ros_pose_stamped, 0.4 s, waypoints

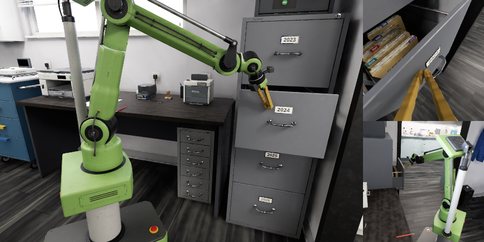R 781 -279 912, 61 4 -79, 8 -100 0, 0. Camera -34 -970 1171, 43 84 -32, 89 -45 0
pose: {position: {x: 0.7809, y: -0.2792, z: 0.9117}, orientation: {x: -0.946, y: -0.038, z: -0.321, w: 0.010}}
gripper: {position: 0.0000}

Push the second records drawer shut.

pose: {position: {x: 0.8333, y: -0.2275, z: 0.9122}, orientation: {x: -0.944, y: -0.038, z: -0.327, w: 0.011}}
gripper: {position: 0.0003}
